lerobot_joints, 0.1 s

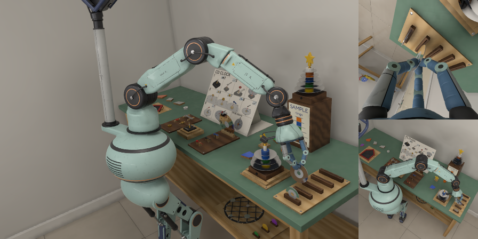R joints 77 52 73 -16 35 -54, 64 -706 107, -20 -38 -90, 97 -20 -13, 0, tips 0 -8 146, 6 4 146, -6 4 146. Torso joints 278. Base. Camera -850 -1127 742, 63 68 -39, 68 -71 -15
{"j1.pos": 77.4, "j2.pos": 51.8, "j3.pos": 72.6, "j4.pos": -16.2, "j5.pos": 35.4, "j6.pos": -54.2, "grip.pos": 0, "thumb_x.pos": 0.0, "thumb_y.pos": -7.8, "thumb_z.pos": 146.2, "index_x.pos": 5.9, "index_y.pos": 4.2, "index_z.pos": 146.1, "middle_x.pos": -5.8, "middle_y.pos": 4.4, "middle_z.pos": 145.9, "t1.pos": 277.5, "forward.pos": 0.0, "left.pos": 0.0, "turn_left.pos": 0.0}

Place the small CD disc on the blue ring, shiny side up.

{"j1.pos": 72.3, "j2.pos": 48.5, "j3.pos": 77.2, "j4.pos": -33.2, "j5.pos": 39.2, "j6.pos": -44.5, "grip.pos": 0, "thumb_x.pos": 0.0, "thumb_y.pos": 5.6, "thumb_z.pos": 138.9, "index_x.pos": -7.1, "index_y.pos": -6.8, "index_z.pos": 136.1, "middle_x.pos": 7.8, "middle_y.pos": -6.0, "middle_z.pos": 135.9, "t1.pos": 277.5, "forward.pos": 0.1, "left.pos": -0.1, "turn_left.pos": 0.0}
